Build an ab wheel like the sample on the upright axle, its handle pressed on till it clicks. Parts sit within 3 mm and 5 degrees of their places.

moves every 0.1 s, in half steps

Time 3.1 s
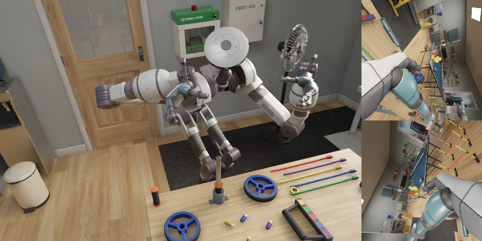C532 R499613452545494411416530455119t521486652i530630654m506630655e397642543 L620640520411488457466456583119t521513652i530370654m506370654e663746595

hold
Rt500503501i500497501m500496500
R500502500t500507501i500493501m500493500
Rt500510501i500490501m500490500
Rt500511500i500490500m500489500
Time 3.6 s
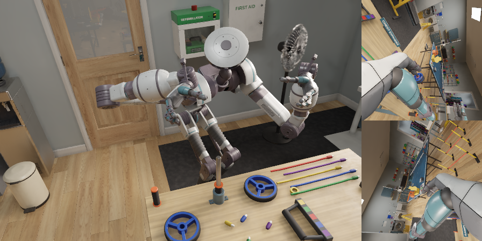C532 R499614452546494411416531455105t522495653i530620655m506622654e396642543 L620640520411488457466457583119t521513652i530370654m506370654e663746595

Rt500510500i500490500m500489500
Rt500510500i500490500m500489500
Rt500511500i500490500m500489500
Rt500511500i500490500m500489500
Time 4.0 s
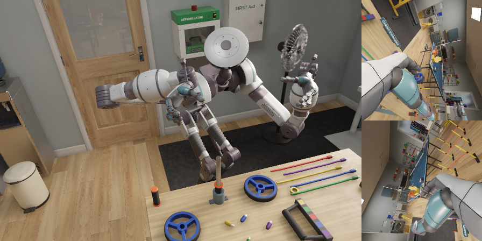C532 R499614452546494411416530455082t522506653i530609655m506609654e396642543 L620640520411488457466457583119t521513652i530370654m506370654e663746595

Rt500511500i500489500m500489500
Rt500511500i500489500m500489500
Rt500510500i500489500m500489500
Rt500509500i500489500m500489500
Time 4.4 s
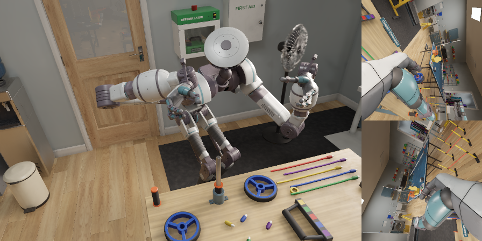C532 R499614452546494411416530455052t521521653i530593655m506593655e396642543 L620640520411488457466457583119t521513652i530370654m506370654e663746595

Rt500509500i500494500m500494500
Rt500508500i500494500m500495500
Rt500501499i500496499
Rt501512497i500487497m500493498
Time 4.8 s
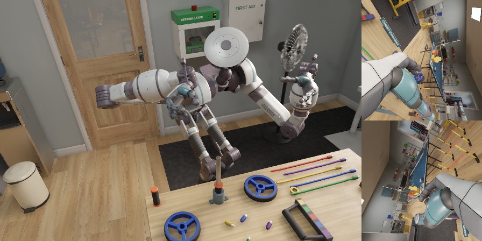C532 R499614452546494411416530455037t522528653i530585654m506587654e396642543 L620640520411488457466457583119t521513652i530370654m506370654e663746595

Rt500501500i500499500m500498500
Rt500502500i500499500m500499500
Rt501510498i500495499m500496499
Rt500498500i500502500m500501500
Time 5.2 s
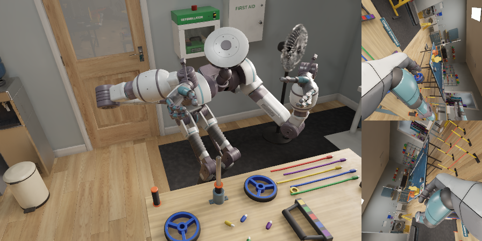C532 R499614452546494411416530455023t522537651i530579653m506582653e396642543 L620640520411488457466457583119t521513652i530370654m506370654e663746595

Rt499497501i500504501
Rt499493502m500503501
hold
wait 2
R500496500 L500496500e506494507
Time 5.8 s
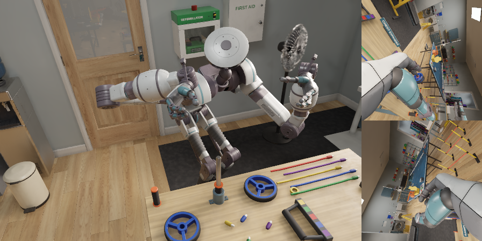C532 R499614452546494411416530455034t521531653i530585655m506585654e396642543 L620640520411488457466457583119t521513652i530370654m506370654e663746595

R499486502e499484502 L498486500e519480520
R499474502e499472504 L499474502e526466529
R499462504e499462502 L501462504e526454531
R499454502e500458500 L500454502e526444529
